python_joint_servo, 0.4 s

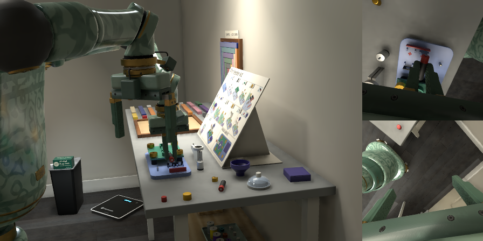R joints 112 43 -94 114 136 -110 43, 444 -173 216, 0 0 -100, 89 -46 0, 110. L joints 111 32 -125 104 113 -71 7, 478 166 59, 1 0 -100, -99 -17 -1, 13. Torso joints 288. Base. Camera 532 -935 414, -2 97 -22, 100 0 -5
right.servo_j([1.954, 0.752, -1.647, 1.987, 2.369, -1.923, 0.753])
right.gripper.move(0.110)
left.servo_j([1.944, 0.560, -2.176, 1.813, 1.971, -1.238, 0.128])
left.gripper.move(0.013)
torso.move(0.288)
base.move(0.000, 0.000, 0.000)

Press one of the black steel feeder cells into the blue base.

left.servo_j([1.892, 0.552, -2.182, 1.787, 1.919, -1.206, 0.123])
left.gripper.move(0.000)
